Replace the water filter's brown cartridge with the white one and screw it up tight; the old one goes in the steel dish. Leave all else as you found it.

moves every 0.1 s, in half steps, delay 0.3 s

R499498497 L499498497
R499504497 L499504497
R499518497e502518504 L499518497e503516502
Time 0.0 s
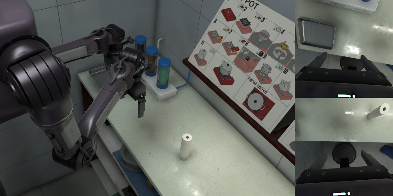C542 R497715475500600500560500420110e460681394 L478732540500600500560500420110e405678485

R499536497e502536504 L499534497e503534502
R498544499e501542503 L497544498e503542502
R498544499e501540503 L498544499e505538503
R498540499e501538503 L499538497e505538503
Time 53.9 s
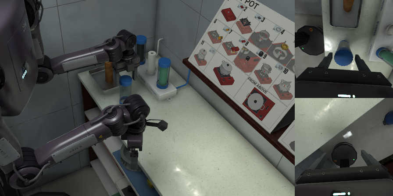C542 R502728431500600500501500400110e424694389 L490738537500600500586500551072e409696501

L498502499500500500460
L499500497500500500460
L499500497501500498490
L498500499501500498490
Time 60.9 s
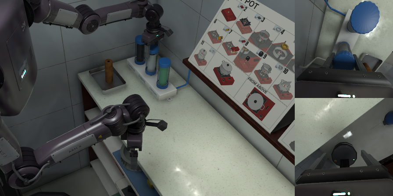C542 R502728431500600500501500400110e424694389 L519730583501600500426501432057e450662540

L498504496499528502500
L498504496499502502500
L497496498502456501500
L493494496502412501500
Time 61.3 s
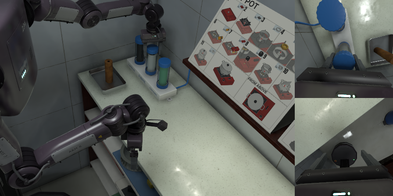C542 R502728430500600500501500400110e424694389 L519732583501600499402500482068e451657543

L493494496500394500500
L495496497500392500500e499526480
L497496498499392502500
L496498495499392502500
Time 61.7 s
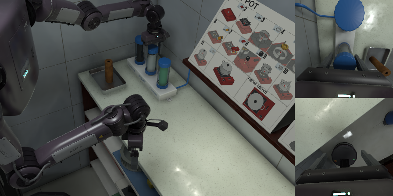C542 R502728430500600500501500400110e424694389 L519732583500600500419500441068e451659542

L497496498502392501500
L497496498502394501500
L496496495500394500500
L496496495500392500500
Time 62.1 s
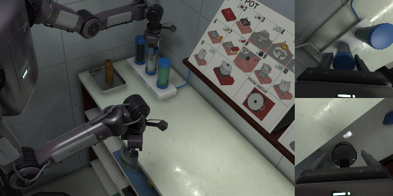C542 R502728431500600500501500400110e424694389 L519731583500600499501499400068e449667536

L497498498500392500500
L498498499502394501500
L498498496502394501500
L497496498500394500500
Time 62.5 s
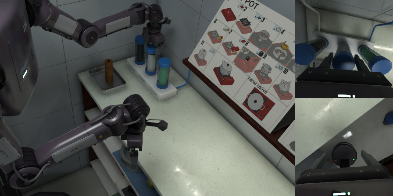C542 R502728431500600500501500400110e424694389 L519731583500600499575499434068e448673530

L497496498500394500500
L498496499502392501500
L498498496502392501500
L497498498500394500500
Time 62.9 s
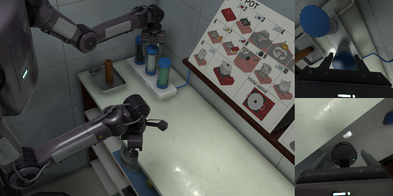C542 R502728431500600500501500400110e424694389 L519731583500600499599500511068e448676526

L498496499500394500500
L498496499502392501500
L497496498502392501500
L497496498500398500460
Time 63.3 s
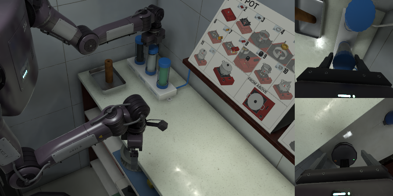C542 R502728431500600500501500400110e424694389 L519731583500600499567501574068e449676525

L497498498500420500460
L497496498500448500460e511488502
L497496498500474500460
L498496496500492500490
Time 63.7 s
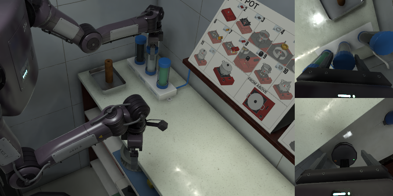C542 R502728431500600500501500400110e424694389 L519731583501600499488501599064e453673525

L498496496500500500490
L498496496500502500490
hold
L498496496500500500500
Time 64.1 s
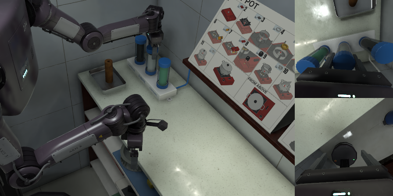C542 R502728431500600500501500400110e424694389 L519731583500600499476501597057e453672525

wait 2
L498496496500546500500
L498496496500594500500
L498496496501608498500
L497496498501608498500
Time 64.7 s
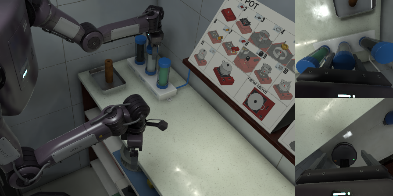C542 R502728431500600500501500400110e424694389 L519731583500600499490501600057e452673525

L497496498501608498500
L497496498501606498500
L497496498501606498500
L499496497501608498500
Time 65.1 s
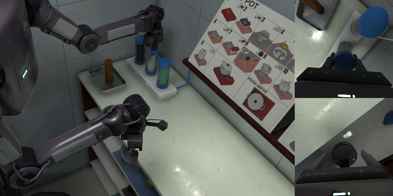C542 R502728431500600500501500400110e424694389 L519731583500600499560501580057e450675525

L499496497501608498500
L499496497501608498500
L499498497499608497500
L499498497499608497500e503482524
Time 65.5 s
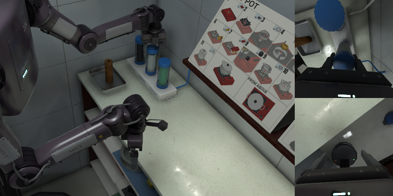C542 R502728431500600500501500400110e424694389 L519731583499600499600501509057e448675526

L499498497499608497500
L499498497498606496500
L499498497498606496500
L501498496498608496500
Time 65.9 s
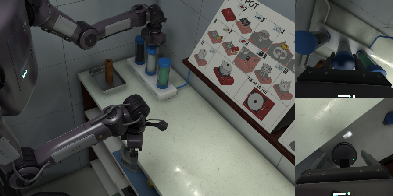C542 R502728430500600500501500400110e424694389 L519731583499600500573501432057e448673529

L501498496497608498500
L501498496497608498500
L501498496497608498500
L501498496497608501500
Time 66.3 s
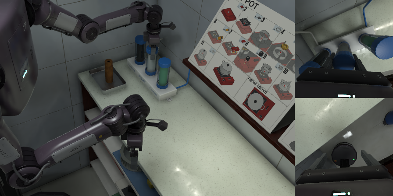C542 R502728431500600500501500400110e424694389 L519732583500600501499501400057e448669535

L499498494497608501500
L499498494497602501511
L499498494499580502500
L499498494499554502500
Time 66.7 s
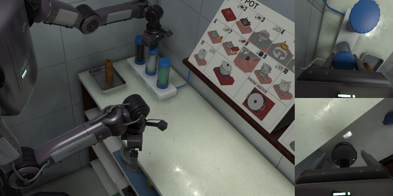C542 R502728431500600500501500400110e424694389 L519732583501600500425501434057e449662541

L499496494499526502500
L495494497501498503500
L494496498500454500500
L494498498500412500500
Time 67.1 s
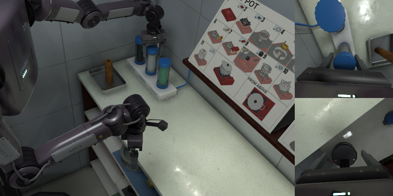C542 R502728431500600500501500400110e424694389 L519732583501600499402501483068e451658543

L495498497499394502500
L496498495500392500500e499526480
L496496495502392501500
L496498495499392502500
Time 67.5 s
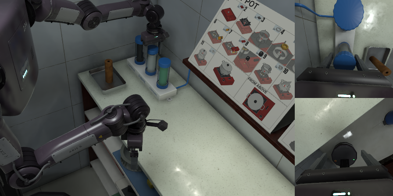C542 R502728430500600500501500400110e424694389 L519732583500600499419500442068e451659543

L498496496500392500500
L497496498502392501500
L495498497502392501500
L497498498500392500500
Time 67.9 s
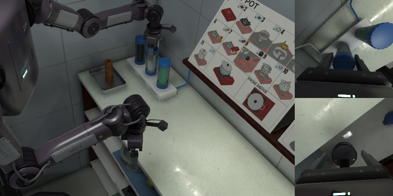C542 R502728430500600500501500400110e424694389 L519732583500600499500499400068e449667536

L498498496500392500500
L498496496500394500500
L497498498502394501500
L498496499502392501500
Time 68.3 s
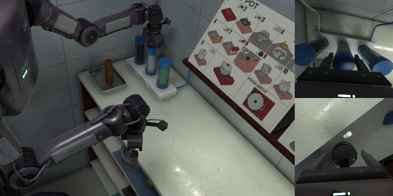C542 R502728431500600500501500400110e424694389 L519732583500600499575499434068e448673530

L498496496500392500500
L497498498500394500500
L497498498502394501500
L497498498502394501500
